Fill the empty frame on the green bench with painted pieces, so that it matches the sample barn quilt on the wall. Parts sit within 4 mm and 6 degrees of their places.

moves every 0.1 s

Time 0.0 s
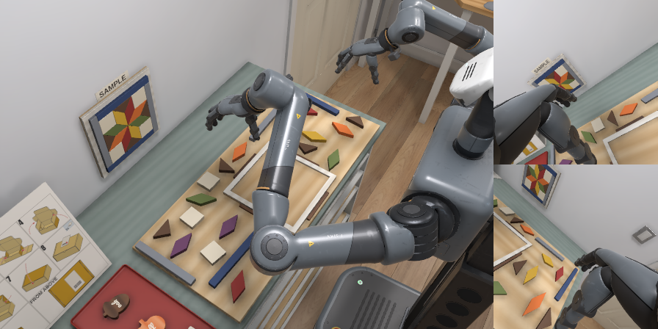C550 R584730532499600500414500551096t517487622i529606624m506607625r482607621e687715529 L493720465500600500586500449096t517513622i529394623m506393625r482393621e512709368

hold
Lm500502500
Lm500519499r501511501
Lm500544486r504542495
Li500501500m500555464r505563468
Lm500540458r503550450
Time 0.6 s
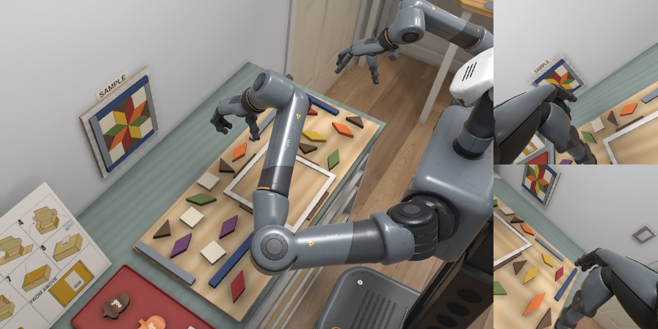C550 R584730532499600500414500551096t517487622i529606624m506607625r482607621e687715529 L493720465500600500586500449079t517513622i529395624m506439609r486438613e512709368

Lm500517470r501523458
Lr500504480
Lm500502494r500501493
Lm500501495r500499495
Rm500498500
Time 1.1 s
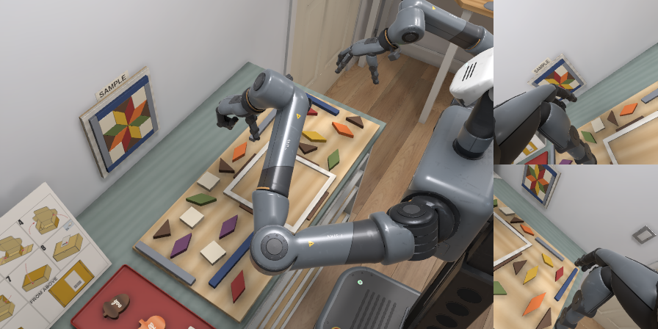C550 R584730532499600500414500551096t517487622i529606624m506607625r482607621e687715529 L493720465500600500586500449071t517513622i529395624m506457576r487460568e512709368

Rm500481499r501490501
Rm500456486r504458495
Ri500499500m500445464r505437468
Rm500459458r503450449
Rm500483470r501478455
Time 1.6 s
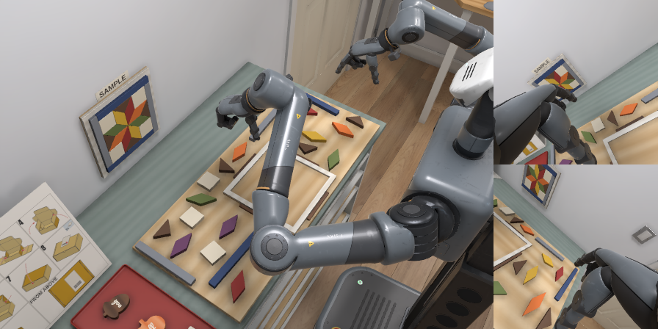C550 R584730532499600500414500551071t517487622i529605624m506545586r487541581e687715529 L493720465500600500586500449071t517513622i529395624m506457575r487460567e512709368

Rm500496487
Rm500499494r500500492
Rm500500495
R500497500 L500497500
R500490500e500491500 L500490500e500491500
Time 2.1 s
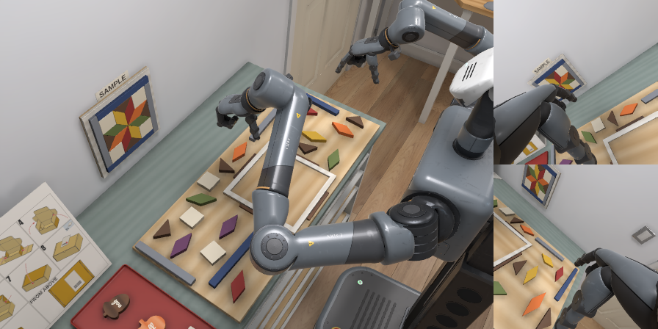C550 R584729532499600500414500551071t517487622i529605624m506544575r487540567e687715529 L493719465500600500586500449071t517513622i529395624m506457575r487460567e512709368

R500482500e500481500 L500482500e500481500
R500476499e499478500 L500476500e500477500
R501474499e499478501 L501474499e500478501
R500476500e500477500 L500475500e500478501
R500482500e501479499 L500482500e500479499
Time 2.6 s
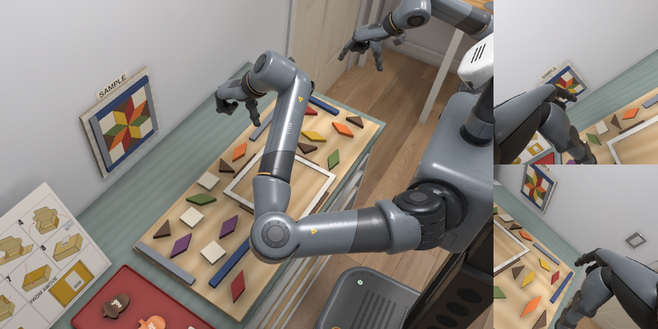C550 R584717532499600500414500551071t517487622i529605624m506544575r487540567e687703530 L493706465500600500586501449071t517513622i529395624m506457575r487460567e512698369

R500490500e502485498 L500490500e500485498
hold
hold
hold
hold
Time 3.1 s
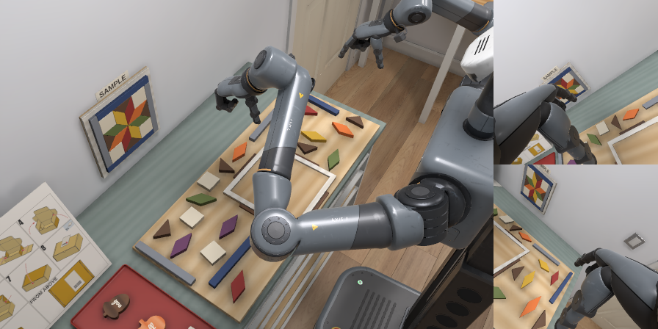C550 R584715532499600499414500551071t517487622i529605624m506544575r487540567e687700529 L493705465500600500586500449071t517513622i529395624m506457575r487460567e512694368

R500499500
R499500499
R496502496497500502500
R491505491492501505500
R485508485487502508500
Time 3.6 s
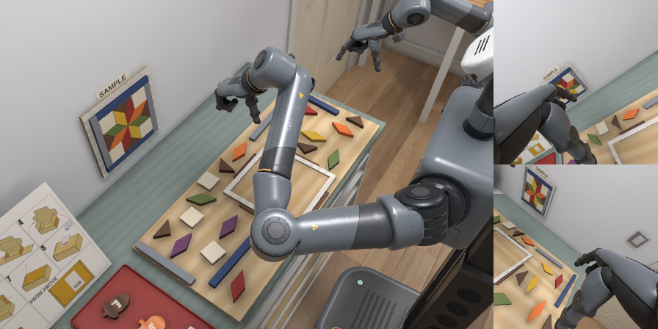C550 R581717529495600492414500552071t517487622i529605624m506544575r487540567e687700529 L493705465500600500586500449071t517513622i529395624m506457575r487460567e512694368

R479510479481502510500
R474510473475503513500
R471508468469506515500e497516499
R468504465463508516500e497517499
R467500465457510516500e495520498
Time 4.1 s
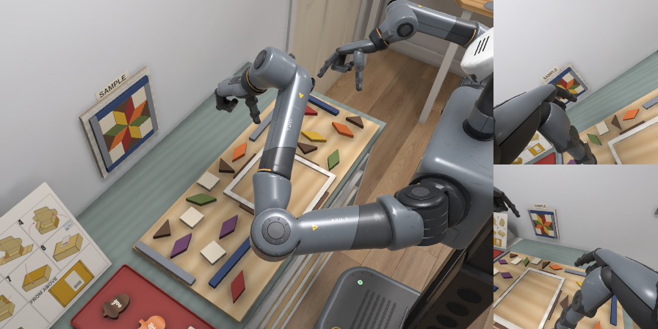C550 R564720512468577445419508558071t517487622i529605624m506544575r487540567e685707530 L493705465500600500586500449071t517513622i529395624m506457575r487460567e512694368

R467495467452513515500e494523497
R467492472448515513500e493522498
R469491479445517510500e492524497
R471492488442518507500e492525496
R473497497442519505500e491524495
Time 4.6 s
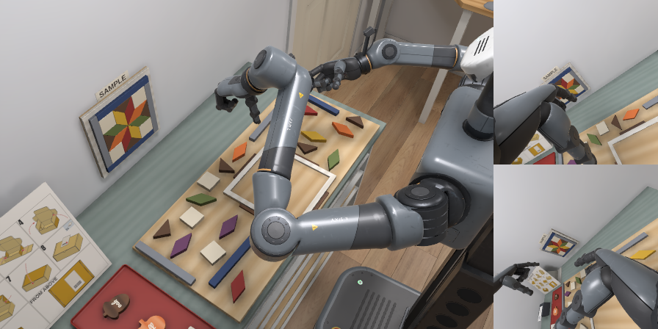C550 R546713500438495422431551551071t517487622i529605624m506544575r487540567e681718529 L493705465500600500586500449071t517513622i529395624m506457575r487460567e512694368

R475505505442520502500e491522495
R479514509444519499500e490521495
R483524511447519496500e490519495
R486532511452518494500e491516496
R490536509457517493500e491512497
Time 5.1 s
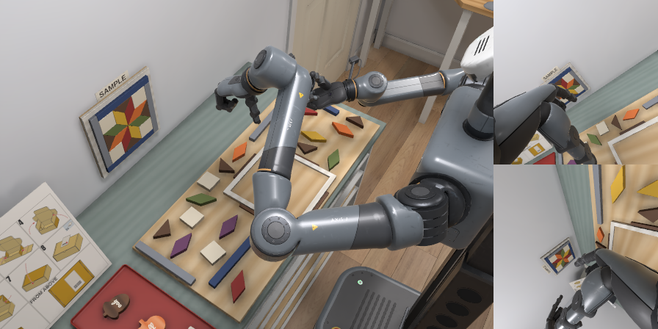C550 R536723507418446480444583505071t517487622i529605624m506544575r487540567e676730526 L493705465500600500586501449071t517513622i529395624m506457575r487460567e512694368

R494538507463515492500e492510498
R498537503470513492500e493507499
R500532501476511493500e494505500
R501525500482508495500e495503500
R501517499489505496500e496502501
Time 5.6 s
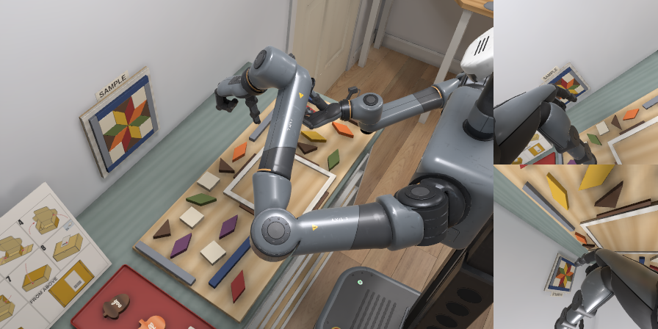C550 R535740509413455521451584475071t517487622i529605624m506544575r487540567e672734525 L493705465500600500586500449071t517513622i529395624m506457575r487460567e512694368

R501508499495503498500e498500501
R500502499e499499501
Re500499501
hold
hold
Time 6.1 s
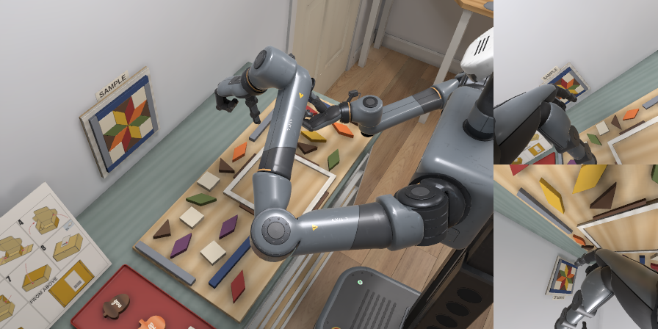C550 R535742509413457524452584474071t517487622i529605624m506544575r487540567e672735525 L493705465500600500586500449071t517513622i529395624m506457575r487460567e512694368

R501499501
R502497502503499500500
R504493505508498500500
R507489509514498501500e510490502
R511485511519497501500e515487501
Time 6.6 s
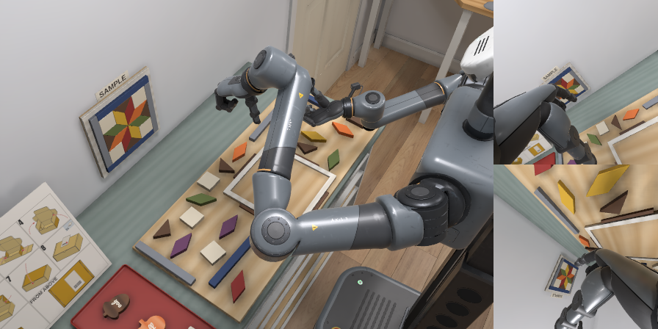C550 R537738512413454515452587486071t517487622i529605624m506544575r487540567e674731526 L493705465500600500586500449071t517513622i529395624m506457575r487460567e512694368

R513482510525494501500
R515480507531492500500
R516481504536490499500
R517484498540488497500
R517489492544485495500
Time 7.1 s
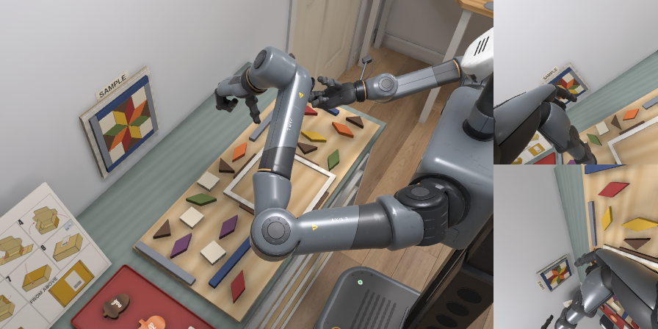C550 R546729512412463470454582533071t517487622i529605624m506544575r487540567e683715528 L493705465500600500586500449071t517513622i529395624m506457575r487460567e512694368

R517495485547481492500
R518504481550478490500
R518512479551476488500
R519518479551474487500
R519523480550472486500
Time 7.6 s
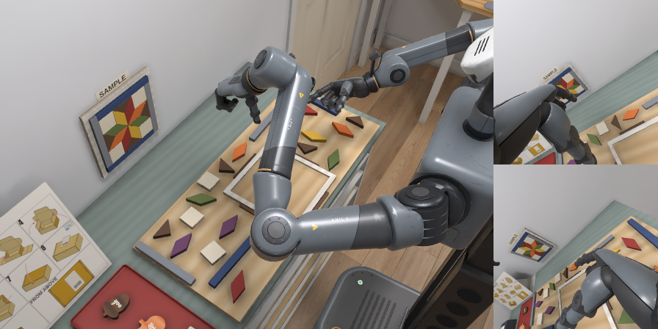C550 R555734502431524431446546570071t517487622i529605624m506544575r487540567e685688531 L493705465500600500586500449071t517513622i529395624m506457575r487460567e512694368

R520525484548470486500e484465503
R519524488545470486500e479465504
R517523491542471487500e474466505
R513519494539472489500e471470504
R510515496535473491500e471475503
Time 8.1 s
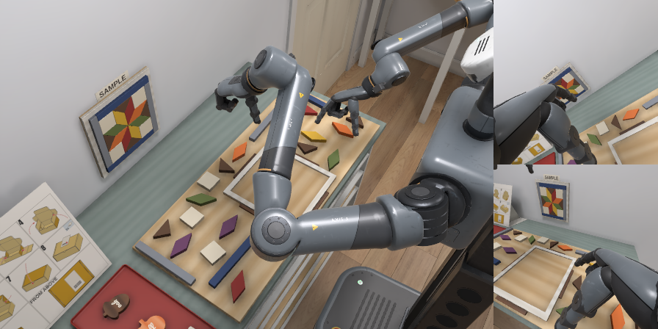C550 R567750497483590460414506551071t517487622i529605624m506544575r487540567e673671533 L493705465500600500586500449071t517513622i529395624m506457575r487460567e512694368

R506511497531476493500e473481502
R503508497526480495500e476486503
R501505497521483496500e478490502
R500503497515486497500e483493501
R499501498511490499500
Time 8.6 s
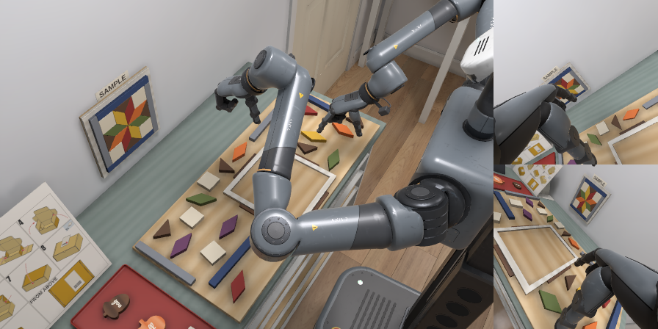C550 R568754496499600496402499521071t517487622i529605624m506544575r487540567e661664534 L493705465500600500586500449071t517513622i529395624m506457575r487460567e512694368

R499500499506495500500
R500500499502498500500
R500500500
hold
hold
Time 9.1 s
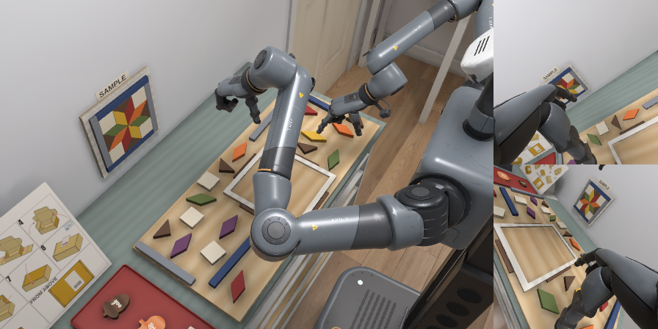C550 R568754496499600500402499518071t517487622i529605624m506544575r487540567e659663534 L493705465500600500586500449071t517513622i529395624m506457575r487460567e512694368

R500510500t500502501i499494502 L497508499500501500500t500498501i499506502
R500521500t500507502i499487502e479493500 L494517497500503500500t500493502i499513502
R500535500t500511502i499485499e462489498 L490528495500505500500t500489502i499515499
R500544500t500511501i499489497e450492496 L486537494500507500500t500489501i499511497
R500545499t500511498i500491490e452504498 L483546493500508500500t500489498i500509490
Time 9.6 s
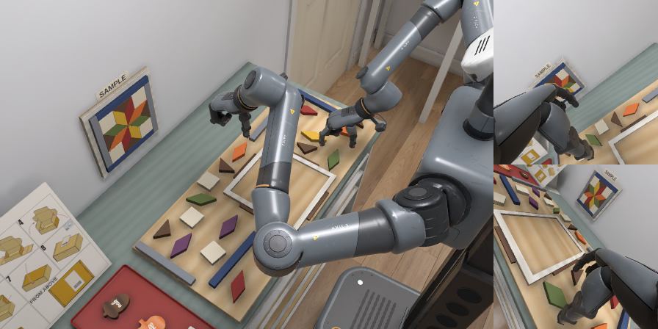C550 R568770497499600500402499517050t517499624i527587623m506544575r487540567e644660533 L488718463500600500581500441049t517501624i527413623m506457575r487460567e513699363

R500539499t500510493i499489486e457508497 L482550492500509500500t500490493i499511486
R501527499t500511487i500493490e467504495 L483551492500510500500t500489487i500507490
R501515499t500510486i500497494e478501495 L483551491500510500500t500490486i500503494
Rt500504497i500499499e490500497 L483551491500509500500t500496497i500501499r500500499
R500501500t500502503i500495498m500500498r500500498 L482550492500509501500t500498503i500505498m500500498r500500498
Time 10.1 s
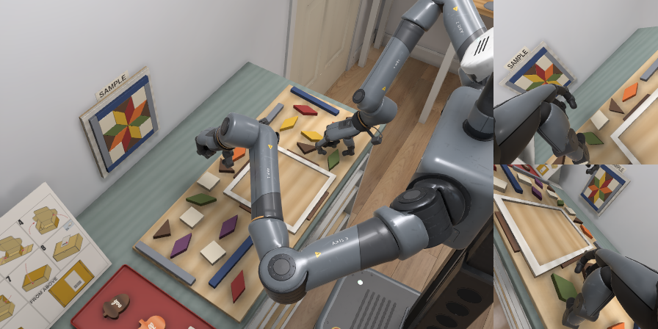C550 R568780496499600500402499518031t517514612i527577610m506544575r487540567e629662532 L479745459500600499570499428030t517486612i527423610m506457575r487460567e517709354

Rt500500499i500501500m500499500r500501500 L482552492500509501500t500499499i500499500m500499500r500500499
Rt500503496i500499499r500501500 L482551492501509500500t500497496i500501499
Rt500499497i500502500m500500501r500500501 L483552492500510500500t500502497i500498500m500500501r500500501
Rt500498500i500499499 L483549492500509500500t500502500i500501499
Rt500500498i500501500 L486542493500507500500t500500498i500499500
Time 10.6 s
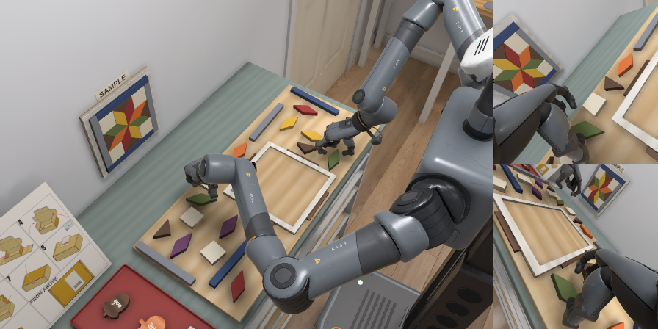C550 R568780496499600500402499518030t517514610i527576609m506544575r487540567e629662531 L469772455500600499556499417030t517486610i527424609m506456575r487460566e520717353

L489533495501506500500
L493521497500504501500e500503503
L496511498500502501500
L498503499
hold
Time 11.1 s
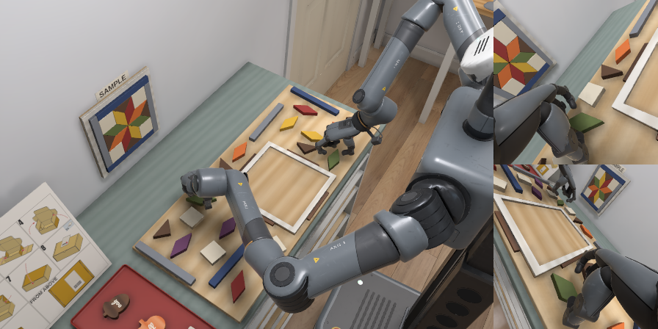C550 R568780496499600500402499518029t517515608i527577609m506544575r487540567e629662531 L466781454500600500552500414028t517485608i527423609m506456575r487460567e520720355

hold
L500500500
hold
hold
hold
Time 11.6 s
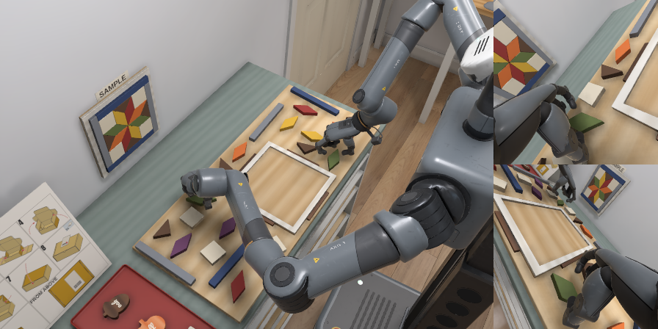C550 R568780496499600500402499518029t517515608i527577609m506544575r487540567e629662531 L466781454500600500552500415028t517485608i527423609m506456575r487460567e520720355

R501500500 L499504501
L498507502501500500500
L498506502
hold
R500500500
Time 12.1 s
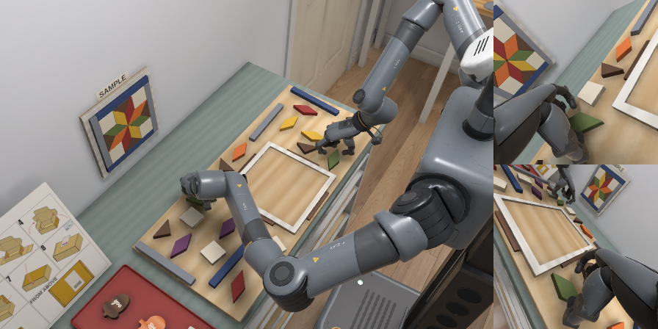C550 R568780496499600500402499518029t517515608i527577609m506544575r487540567e629662532 L465783454500600501552501415028t517485608i527423609m506456575r487460567e521721356

hold
L500501500
R500501501 L500512500
L501522499499500499500
L501517500
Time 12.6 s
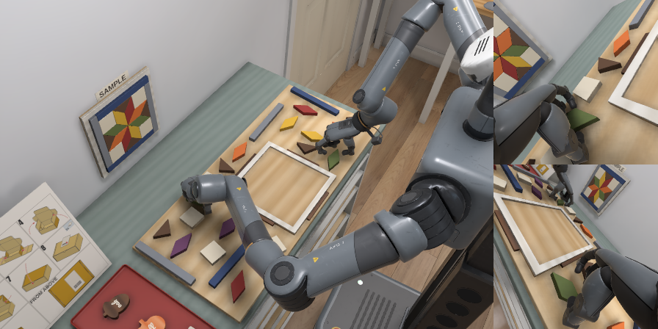C550 R568781497499600500402499518029t517515608i527577609m506544575r487540567e629662532 L465788454500600500552500415028t517485608i527423609m506456575r487460567e521723357

L500506500
hold
hold
R500500500 L501506499500500500500
L501509499i500499501
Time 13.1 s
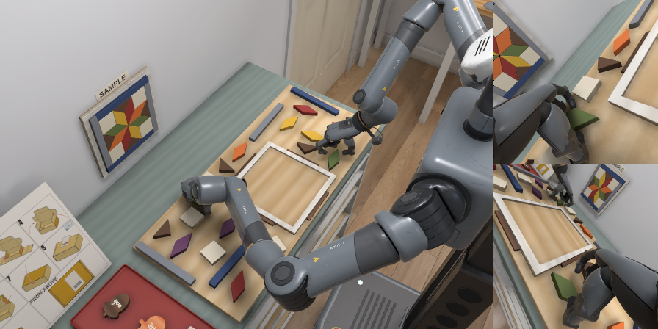C550 R568781497499600500402499518029t517515608i527577609m506544575r487540567e629662532 L465788454500600501552501415028t517484608i527423608m506456575r487460567e521723357

hold
R499501501
hold
hold
Li500499502
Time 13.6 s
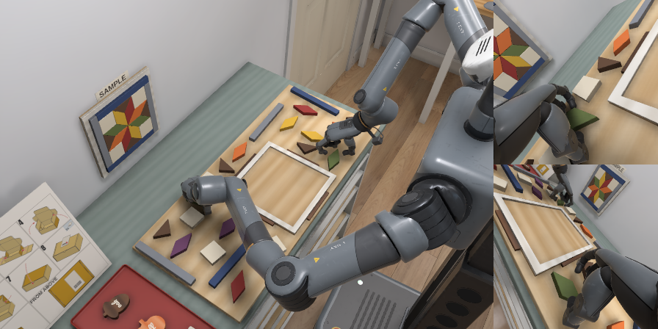C550 R569781497499600500402499518029t517515608i527577609m506544575r487540567e629662532 L465788454500600501552501415028t517484608i527423608m506456575r487460567e521724357

hold
R498500501
hold
Li500498502
hold
